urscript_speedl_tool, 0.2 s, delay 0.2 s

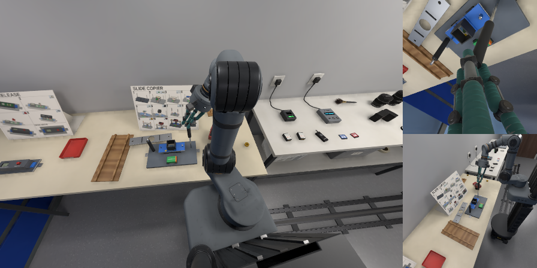R -71 506 441, -47 88 -2, 88 47 9, 22. Base. Head -13 54. Camera 760, 0 80 59, 100 0 0

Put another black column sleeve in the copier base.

speedl(in_tool([0.000, 0.003, 0.010, 0.00, 0.00, 0.00]), a=5)
rq_move(226)
set_base([0.000, 0.000, 0.00])
set_head([0.00, 0.00])
